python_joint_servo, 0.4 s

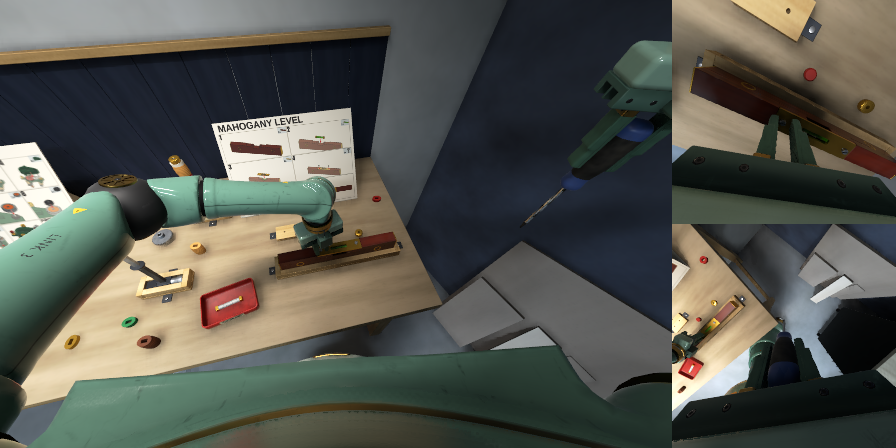R joints 131 77 -101 119 165 -141 -63, 334 -373 432, 0 -2 -100, -30 -95 2, 29. L joints 75 12 -101 86 98 -88 127, 417 17 81, 0 0 -100, 40 -92 0, 17. Torso joints 440. Base. Head -4 54. Camera 108 -5 627, 58 -4 -81, -6 -100 0
right.servo_j([2.290, 1.337, -1.758, 2.071, 2.871, -2.458, -1.106])
right.gripper.move(0.029)
left.servo_j([1.303, 0.217, -1.769, 1.506, 1.709, -1.535, 2.223])
left.gripper.move(0.017)
torso.move(0.440)
base.move(0.000, 0.000, 0.000)
head.move(-0.063, 0.950)

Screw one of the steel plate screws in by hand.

right.servo_j([2.291, 1.336, -1.759, 2.070, 2.872, -2.459, -1.106])
right.gripper.move(0.000)
left.servo_j([1.329, 0.214, -1.802, 1.510, 1.716, -1.499, 2.936])
left.gripper.move(0.000)
head.move(-0.064, 0.949)
